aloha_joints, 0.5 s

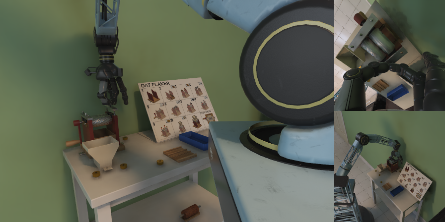R joints 38 43 -21 83 18 58 35, 543 -594 990, 1 2 -100, -14 -99 -2, 0, tips 0 -13 159, 30 95 176, 0 9 161, -30 94 176. Torso joints 506. Base. Camera 216 295 1155, 9 -97 -22, -100 -9 -4
[0.660, 0.756, -0.371, 1.441, 0.318, 1.017, 0.602, 0.00, 0.000, -0.013, 0.159, 0.030, 0.095, 0.176, 0.000, 0.009, 0.161, -0.030, 0.094, 0.176, 0.506, 0.000, 0.000, 0.000]

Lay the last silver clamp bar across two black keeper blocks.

[0.660, 0.763, -0.369, 1.444, 0.321, 1.008, 0.601, 0.00, 0.000, 0.002, 0.148, 0.030, 0.095, 0.177, 0.000, -0.014, 0.145, -0.030, 0.095, 0.176, 0.506, 0.000, 0.000, 0.000]
